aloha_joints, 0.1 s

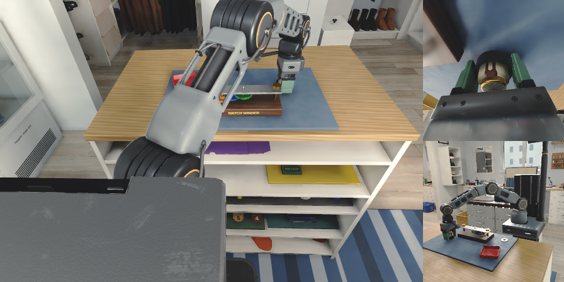R joints 30 54 60 0 66 59, 576 -299 32, 0 0 -100, 100 2 0, 57. Torso joints 457. Base. Camera -208 -115 503, 73 7 -68, 5 -100 -5
[0.525, 0.941, 1.044, 0.000, 1.155, 1.029, 0.61, 0.457, 0.000, 0.000, 0.000]

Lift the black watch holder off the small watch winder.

[0.525, 0.944, 1.045, 0.000, 1.151, 1.029, 0.73, 0.456, 0.000, 0.000, 0.000]
